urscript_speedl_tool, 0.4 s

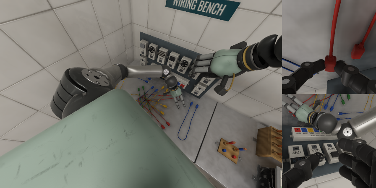R 232 269 276, -17 82 55, -92 -34 22, 27, tips 0 -23 145, 23 21 146, 0 21 146, -23 21 146. L 311 673 400, 50 86 -1, -3 3 100, 10, tips 0 16 144, 23 -87 141, 0 -11 146, -23 -87 141. Base. Camera 1571, 0 84 54, 100 0 0

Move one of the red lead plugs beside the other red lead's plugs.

speedl(in_tool([0.000, 0.000, 0.000, 0.00, 0.00, 0.00]), a=5) # right
rq_move(201) # right
set_thumb([0.000, 0.000, 0.000]) # right
set_index([0.000, 0.000, 0.000]) # right
set_middle([0.000, 0.000, 0.000]) # right
set_ring([0.000, 0.000, 0.000]) # right
speedl(in_tool([-0.002, -0.001, -0.003, 0.00, 0.00, 0.00]), a=5) # left
rq_move(255) # left
set_thumb([0.000, 0.000, 0.000]) # left
set_index([0.000, 0.011, 0.007]) # left
set_middle([0.000, 0.000, 0.000]) # left
set_ring([0.000, 0.011, 0.007]) # left
set_base([0.000, 0.000, 0.000])
